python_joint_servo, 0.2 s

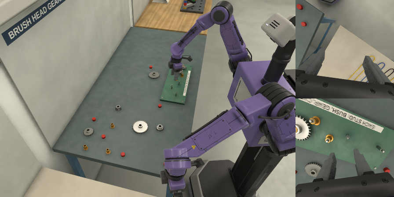R joints 158 15 -30 121 8 -37 -35, 378 -446 94, 2 0 -100, -22 98 -1, 44. L joints 155 2 -17 92 27 -75 6, 515 365 241, 0 0 -100, -7 100 0, 94. Torso joints 766. Base. Camera 618 713 1063, -4 -70 -71, -100 6 -1
right.servo_j([2.759, 0.270, -0.523, 2.103, 0.136, -0.642, -0.614])
right.gripper.move(0.044)
left.servo_j([2.705, 0.034, -0.301, 1.607, 0.473, -1.307, 0.104])
left.gripper.move(0.094)
torso.move(0.766)
base.move(0.000, 0.000, 0.000)

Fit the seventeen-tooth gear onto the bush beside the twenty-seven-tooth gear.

right.servo_j([2.725, 0.166, -0.367, 2.136, 0.199, -0.625, -0.495])
left.servo_j([2.704, 0.035, -0.301, 1.605, 0.474, -1.308, 0.104])
